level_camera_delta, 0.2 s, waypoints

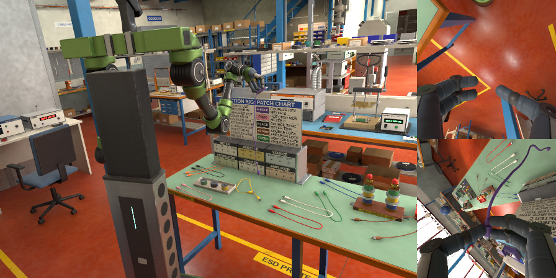R 265 275 1498, 58 69 -44, -21 65 73, 4, tips 0 -9 126, 12 12 130, -12 12 131. L -520 727 1712, -4 96 27, -99 -1 -11, 26, tips 0 22 129, 12 -21 131, -12 -21 131. Base. Camera 838, -3 33 94, 100 9 0

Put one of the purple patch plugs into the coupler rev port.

R515509499502497503496t500512493i500488493m500486492 L500500500t500499500i500500500m500500500 B500500500
